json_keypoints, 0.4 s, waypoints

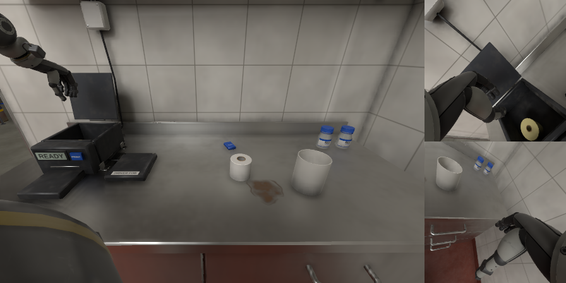R 603 -101 165, -7 0 -100, 100 0 -7, 81, tips 13 -10 103, 18 89 104, 3 90 105, -11 90 102, -24 88 86. L 380 777 225, 6 5 -100, -78 -62 -8, 24, tips 13 -21 104, 17 -58 105, 3 -58 105, -10 -58 102, -23 -60 92. Camera 303 64 343, 63 63 -45, 71 -71 0
{"right": {"points": [611.4, -100.9, 285.0, 552.9, -100.7, 168.8, 653.3, -100.6, 161.8], "thumb": [12.5, -10.4, 103.3], "index": [17.7, 89.0, 104.3], "middle": [3.3, 89.6, 105.3], "ring": [-10.5, 89.9, 102.2], "little": [-23.7, 87.8, 85.8]}, "left": {"points": [372.3, 770.9, 344.7, 362.4, 763.7, 223.3, 396.8, 790.9, 226.8], "thumb": [12.9, -21.1, 104.0], "index": [17.3, -57.6, 105.2], "middle": [3.4, -57.6, 105.1], "ring": [-10.3, -58.0, 102.2], "little": [-23.1, -59.8, 91.7]}}

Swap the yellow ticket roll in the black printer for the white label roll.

{"right": {"points": [611.4, -100.6, 285.1, 552.9, -100.5, 168.9, 653.3, -100.5, 161.9]}, "left": {"points": [365.0, 772.1, 318.7, 335.4, 761.9, 196.8, 405.8, 789.7, 200.9], "thumb": [12.9, -3.5, 104.0], "index": [17.3, -74.5, 105.3], "middle": [3.4, -75.0, 105.2], "ring": [-10.3, -75.4, 102.3], "little": [-23.1, -76.9, 90.9]}}
